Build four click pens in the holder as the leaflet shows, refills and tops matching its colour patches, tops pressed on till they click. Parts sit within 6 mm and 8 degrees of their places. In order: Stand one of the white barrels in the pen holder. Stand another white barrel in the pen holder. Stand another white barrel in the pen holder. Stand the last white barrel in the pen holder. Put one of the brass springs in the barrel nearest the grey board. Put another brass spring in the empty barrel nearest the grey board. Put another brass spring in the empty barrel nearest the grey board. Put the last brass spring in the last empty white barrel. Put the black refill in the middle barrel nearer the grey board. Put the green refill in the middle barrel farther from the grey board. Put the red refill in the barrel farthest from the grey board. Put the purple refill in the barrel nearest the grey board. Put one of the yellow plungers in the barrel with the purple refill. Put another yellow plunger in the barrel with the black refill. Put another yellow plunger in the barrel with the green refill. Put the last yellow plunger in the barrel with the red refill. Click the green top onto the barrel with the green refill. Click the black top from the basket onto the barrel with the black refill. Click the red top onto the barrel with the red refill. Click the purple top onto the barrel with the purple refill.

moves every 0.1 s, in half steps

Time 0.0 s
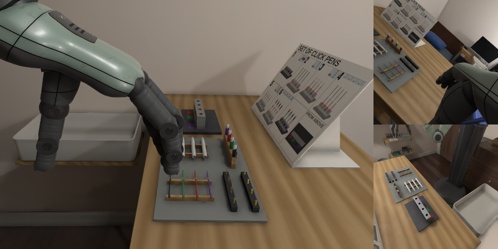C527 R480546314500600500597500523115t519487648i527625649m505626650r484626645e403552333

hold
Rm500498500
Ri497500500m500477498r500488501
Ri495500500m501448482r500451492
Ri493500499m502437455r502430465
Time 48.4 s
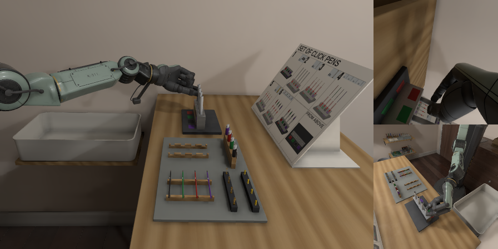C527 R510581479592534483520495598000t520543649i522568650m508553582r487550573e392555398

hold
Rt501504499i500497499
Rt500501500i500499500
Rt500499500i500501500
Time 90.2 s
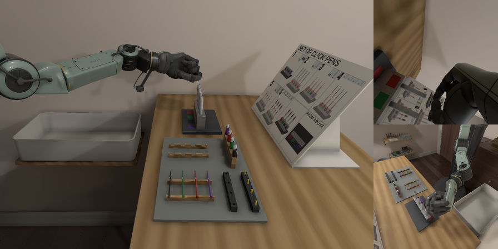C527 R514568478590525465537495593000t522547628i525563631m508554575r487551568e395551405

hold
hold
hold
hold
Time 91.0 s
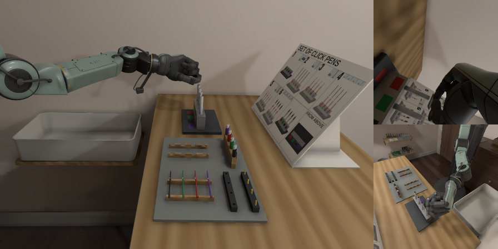C527 R514571478590526466537495593000t522547628i525563631m508554575r487551568e395551405

R500508500
hold
hold
Rt500504498i501496497
Rt500501499i500499499
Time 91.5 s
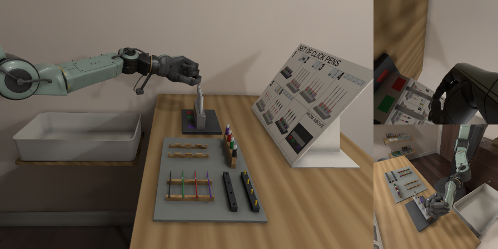C527 R514571478590526466537495593000t522547628i525563631m508554575r487551568e395551405

Rt500499500i500501500
hold
Rt500499500i500501500
Rt500496500i499505500m500499505r500498504
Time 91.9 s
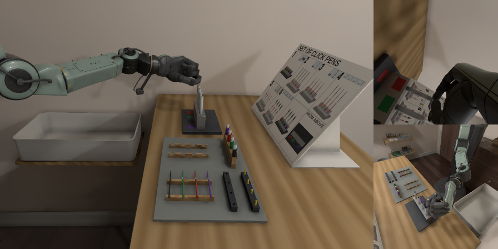C527 R514571478590526466537495593000t522546628i525564631m508554575r487551568e395551405

Rt500493500i499508500m500498509r500497507
Rt500495500m500498509r500497508
Rt500498500m500498505r500499507
Rm500499504r500500505
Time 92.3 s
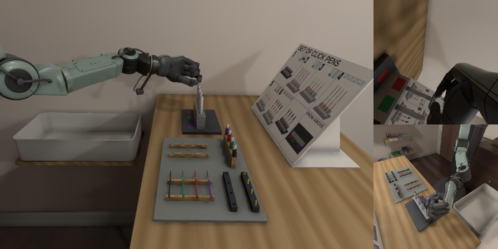C527 R514571478590526466537495593003t522540628i524572631m508552585r487548577e395551405

R501496498m500500503
R499480489503502503500
R495468474509506505500m500501502
R492480446516510509500
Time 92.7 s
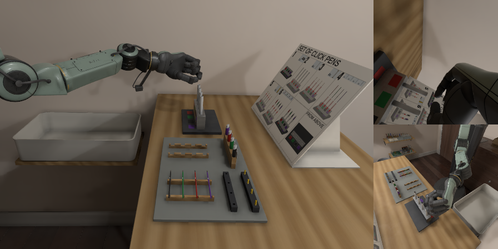C527 R513567475589529465539493592003t522540628i524573631m508552588r487548579e394552403

R490500421523516514500
R488506412526518517500
R489506410529518516500
R487508410529518516500
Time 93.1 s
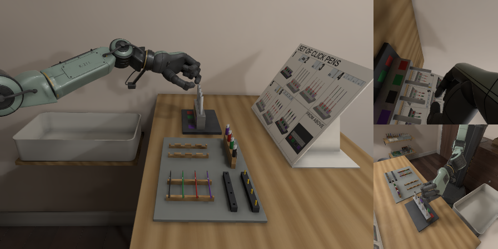C527 R510569457580546463551480584003t522540628i524573631m508552589r487548579e389558393

R487508408526518517500
R489508408526520517500
R489510408526520517500
R489512410526518517500
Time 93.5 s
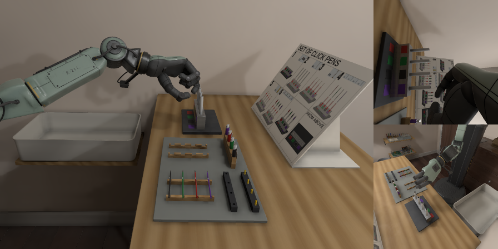C527 R507571437568564464564471571003t522540628i524573631m508552589r487548579e384562383

R489514410527518515500
R489514410527520515500
R489514410526520517500
R491514409526518517500
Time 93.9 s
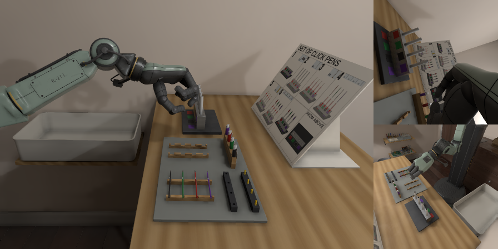C527 R503575418555579471577467555003t522540628i524573631m508552589r487548579e379565375

R491518409526518517500
R489518408526518517500
R489520410527518515500
R491520411527518515500
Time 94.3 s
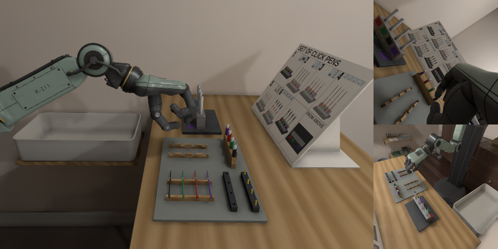C527 R501579398541590483587467537003t522540628i524573631m508552589r487548579e375566368

R489522408526518517500
R489520408526518517500
R489522408526518517500
R489524410526518517500
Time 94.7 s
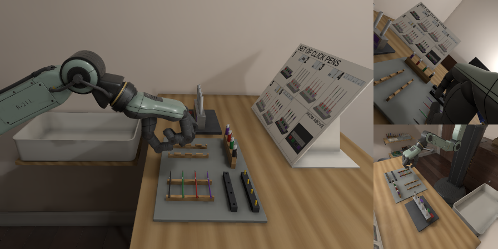C527 R497584378528596499594473518003t522540628i524573631m508552589r487548579e373566364

R490528414525518515500
R492530430520514511500
R493530450514510510500
R496520476
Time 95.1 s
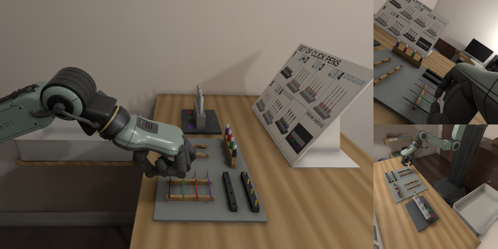C527 R495591364519597513598480504003t522540628i524573631m508552589r487548579e373566361

R500506494
hold
hold
R500516500500502500500
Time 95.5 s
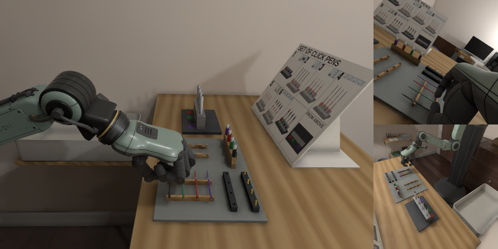C527 R495592363519597513598481504003t522540628i524573631m508552589r487548579e373566361

R502532499
R502536499
R500530500
R500526500
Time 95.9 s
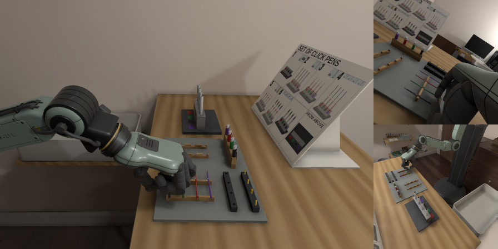C527 R495599363519597513598481503003t522540628i524573631m508552589r487548579e372567361

R500522500
R500512500
hold
hold
Rt500501500i500498500
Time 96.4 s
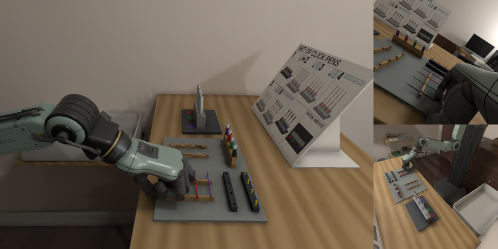C527 R495602363519597513598481503003t522540628i524573631m508552589r487548579e371567361

Rt500505500i501495500
hold
Ri501495500
Rt500503500i500495500
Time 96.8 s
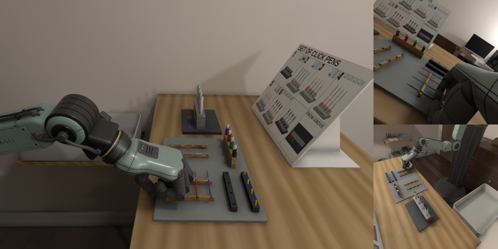C527 R495602363519597512598481503000t522545628i525567631m508552589r487548579e371567361

Rt500503500i500495500
Rt500503500
Rt500504500i500499500
R500498500t500500499i500498498
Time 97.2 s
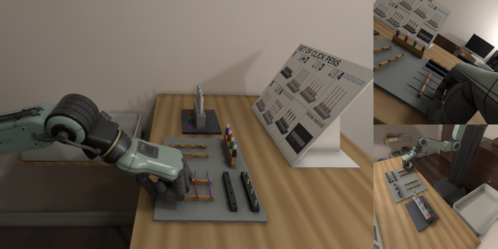C527 R495602363519597513598481503000t522548629i525564631m508552589r487548579e371567361

R500492500t501502498i501496497m500500498r500500498
R500482500m500500496r500500496
R500470500t500502499
R500464500m500500496r500500497
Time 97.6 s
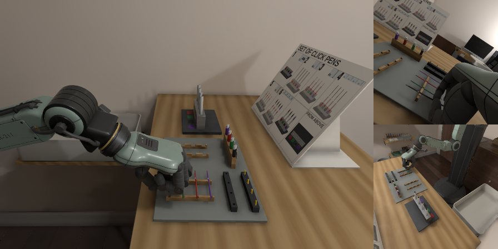C527 R495597363519597513598481503000t523548628i525562630m508552585r487548576e372567361

R500460500i500497499m500500496r500501497
R500462500
R500476500
Rt501504498i501497498m500501498r500501498
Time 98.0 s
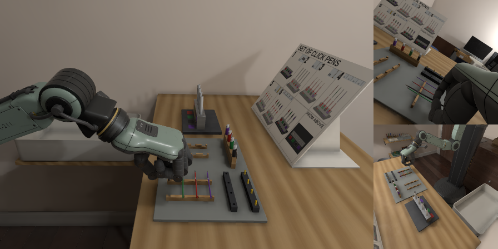C527 R495590363519597512598481503000t522548628i525562630m508552582r487549573e373566361

hold
Rt501505498i501495498m500500497r500501497
R501498502498500499500m500500497r500501497
R503488519491496495500
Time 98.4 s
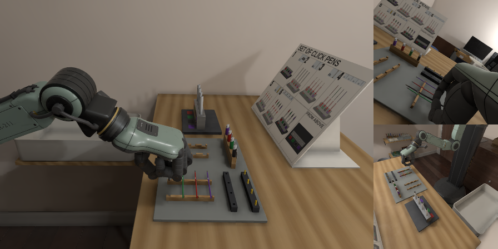C527 R495590363519598511598480504000t523547629i526562631m508553578r487551569e373566361

R506478541484490490500t501506497i501495497m500501498r500501498
R508472556479486486500
R510466565476484483500
R511464567474484483500
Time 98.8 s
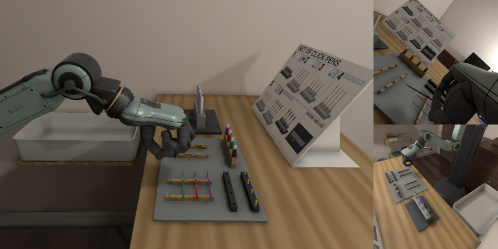C527 R498583375530595497594471518000t523548629i526561630m508554577r487552568e373566363

R509466567474484483500
R509464567474484483500
R509464567474482483500
R511466567476482483500
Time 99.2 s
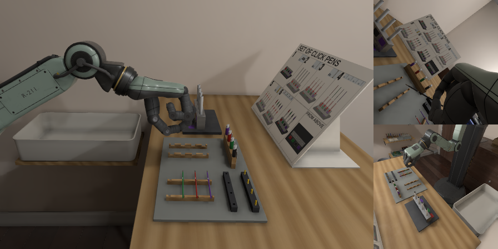C527 R501575389543589482587465536000t523548629i526561630m508554577r487552568e373566366

R509466567476484483500
R509466567474484483500
R510466565474482483500
R510468565476482483500
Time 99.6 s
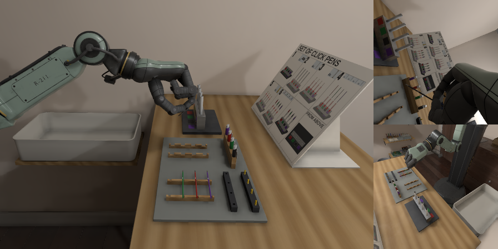C527 R503567403556577472576464554000t523548629i526561630m508554577r487552568e376566370

R510470565476484483500
R511468567474484483500
R511470567474482483500
R510472565474482483500
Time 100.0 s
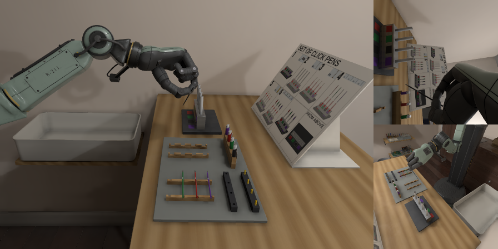C527 R506560418570562465564468570000t523548629i526561630m508554577r487552568e379564375

R510474565476484483500
R512476565476484483500
R511478567474482483500
R511480567474482483500
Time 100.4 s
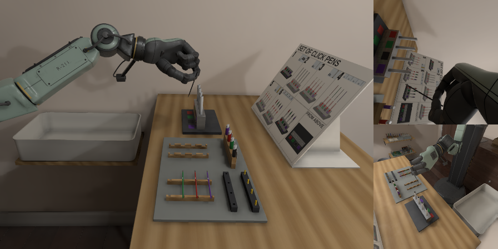C527 R509554430580548463553475581000t523548629i526561630m508554577r487552568e383563380

R511482567476482481500
R512486570474482483500
R512488570474484483500
R512492570476484483500
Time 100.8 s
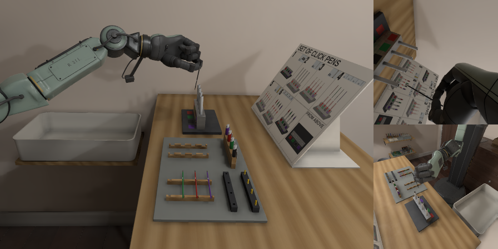C527 R512550446589529466539486591000t523548629i526561630m508554577r487552568e387561386

R512498565476484483500
R509512550481486487500
R505522535488490493500t501507496i500496498m500500499
R504518518493494496500
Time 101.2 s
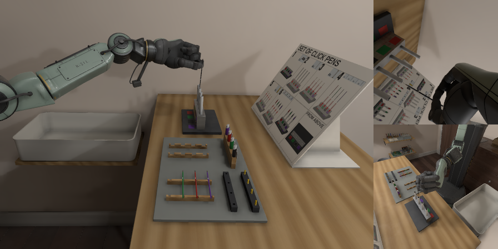C527 R515552458595515471529498596000t522548629i525561630m509554576r487552568e389559390

hold
hold
hold
hold
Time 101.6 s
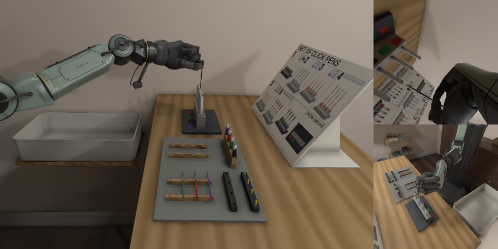C527 R515552458595514472529498596000t522548629i525561630m509554576r487552568e389559390

R501508498501500496500
R501516498500500492500
R498522499500500494500
R498528501
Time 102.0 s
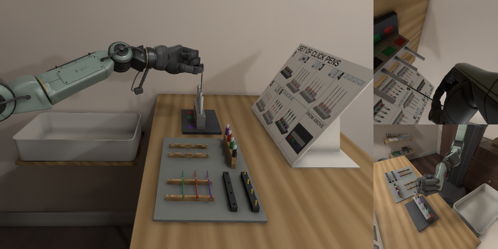C527 R515556458595510472529497596000t522548629i525561630m509554576r487552568e388559389

R498540501
R498548501
R498548501
R498542501
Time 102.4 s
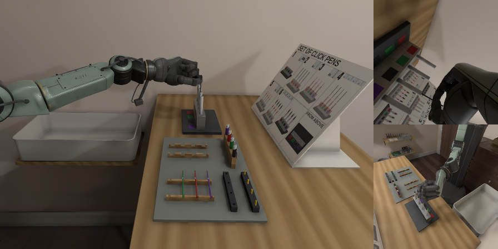C527 R514566458595510472529497596000t522548629i525561630m509554576r487552568e387560389

R498532499
R500520500
hold
R501502498
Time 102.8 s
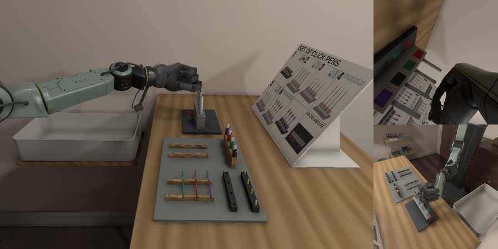C527 R514569458595510472529497596000t522548629i525561630m509554576r487552568e387560389

hold
R500500500
Rt501506497i500498499
Rt500502499i500499500
Rt500499500i500501500
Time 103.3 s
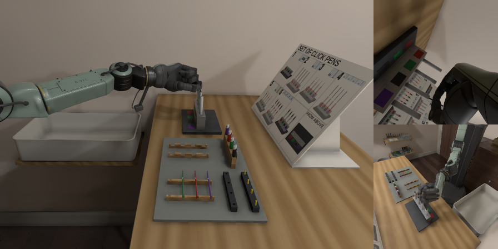C527 R514570458595510472529497596000t522548629i525562630m509554576r487552568e387560389

hold
Rt500498500i500501500
Rt500498500i500501500
Rt500496500i499505500m500499503r500499502
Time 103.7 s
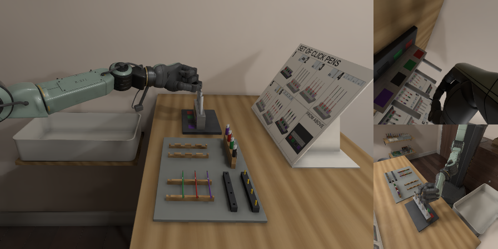C527 R514570458595510472529497596000t522546629i525563630m509554576r487552568e387560389

Rt500494500i499509500m500499506r500498506
Rt500494500i499508500m500500507r500497508
Rt500497500m499500507r500498508
Rm499500507r500499505
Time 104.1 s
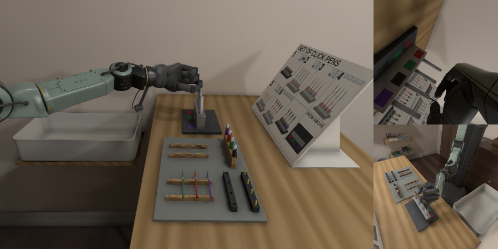C527 R514570458595510472529497596003t522540629i524572630m508553585r487548577e387560389

Ri500501500m500499505r500500503
Rm500500503r500500502
Rm500500502
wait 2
R482494506
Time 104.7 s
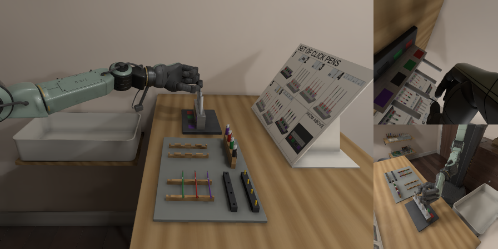C527 R514570458595510472529497596004t522540629i524573630m508552589r487548580e387560389

R465488507502500501500
R460482495507504504500
R465480476512508507500
R480490457520512511500
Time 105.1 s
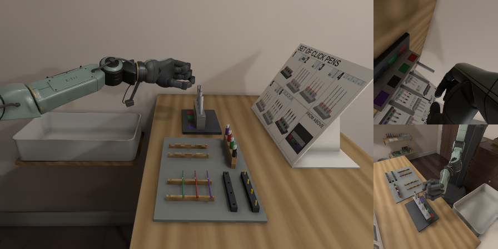C527 R507567458595514470531494595004t522540629i524573630m508552590r487548580e382562386

R493506440524516517500
R501512434526516517500
R501512434528516518500
R499510434528516518500
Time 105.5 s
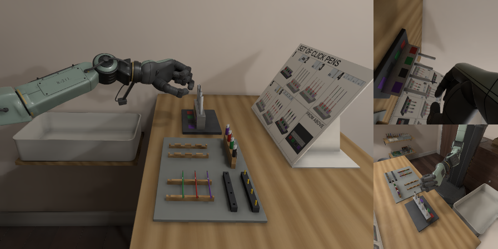C527 R505569443587534465543479588004t522540629i524573630m508552590r487548580e378564380

R500512432526518517500
R502512432526518517500
R501512434526516517500
R502512432526516517500
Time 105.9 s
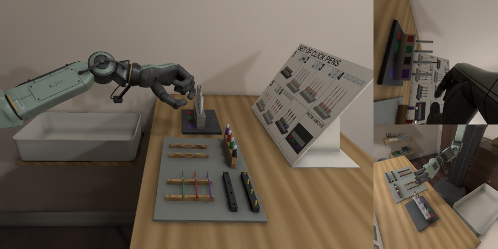C527 R505572428577552464557468576004t522540629i524573630m508552590r487548580e376565375

R500514430526516519500
R500514430526518519500
R502512432526518517500
R502512432526516517500
